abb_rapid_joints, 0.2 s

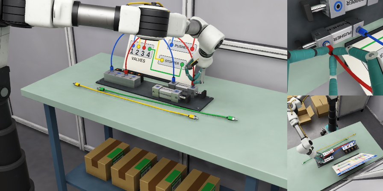R joints 74 68 -90 69 121 -48 -57, 649 -519 100, 44 40 -80, 60 54 60, 11, tips 0 -20 198, 7 -3 199, -8 -1 199. Torso joints 493. Base. Camera -763 -1052 759, 78 44 -44, 48 -88 -3
MoveAbsJ [73.5,68.2,-90.2,69.5,120.6,-48.2,-56.7], vmax, fine, tool0;
g_MoveTo 11.1;
Set_thumb [0.0,-20.4,198.4];
Set_index [7.0,-2.8,199.2];
Set_middle [-7.9,-0.8,199.1];
Set_torso [493.0];
Set_base [0.0,0.0,0.0];

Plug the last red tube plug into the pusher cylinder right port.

MoveAbsJ [73.2,67.9,-90.1,69.0,120.8,-48.2,-57.0], vmax, fine, tool0;
g_MoveTo 13.4;
Set_thumb [0.0,-20.3,198.4];
Set_index [-8.7,-7.6,193.1];
Set_middle [6.2,-1.9,194.5];
Set_base [0.0,0.2,0.0];
